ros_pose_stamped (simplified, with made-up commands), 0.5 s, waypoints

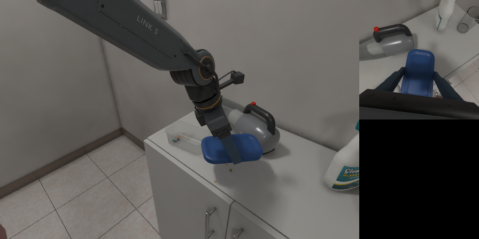R 701 -130 107, 38 -20 -91, -60 -80 -8, 97. Camera 290 -391 519, 54 63 -56, 74 -67 -4
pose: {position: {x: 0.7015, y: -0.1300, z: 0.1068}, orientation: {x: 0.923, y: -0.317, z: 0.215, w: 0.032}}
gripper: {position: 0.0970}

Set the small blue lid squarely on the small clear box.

pose: {position: {x: 0.6930, y: 0.0162, z: 0.1026}, orientation: {x: 0.795, y: -0.573, z: 0.190, w: 0.060}}
gripper: {position: 0.0891}
